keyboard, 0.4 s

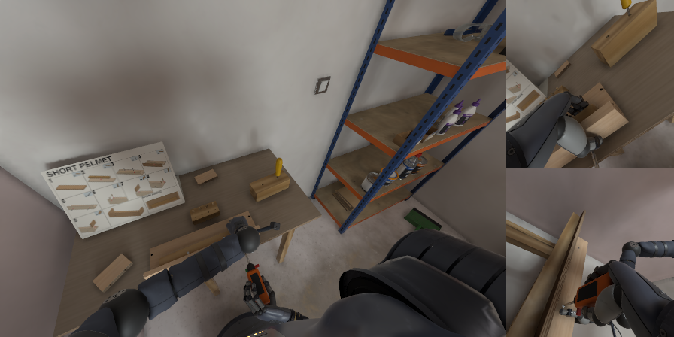R 9 733 152, -39 -3 92, -89 -25 -39, 36, tips 7 20 123, 22 69 125, 5 73 126, -13 75 122, -27 69 109. L -39 720 321, 0 100 0, 37 0 -93, 52, tips 17 -19 124, 20 -86 125, 3 -86 126, -12 -86 122, -28 -85 109. Base. Camera 1602, 0 72 69, 100 0 0

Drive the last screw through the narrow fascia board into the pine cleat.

R> d10 s25 x15 thumb -3 3 -1 index -1 -4 -2 middle 0 -1 -1 L> x15 thumb 0 -1 -1 index 0 -1 1 middle -1 -1 0 ring 0 1 0 little 1 -1 0
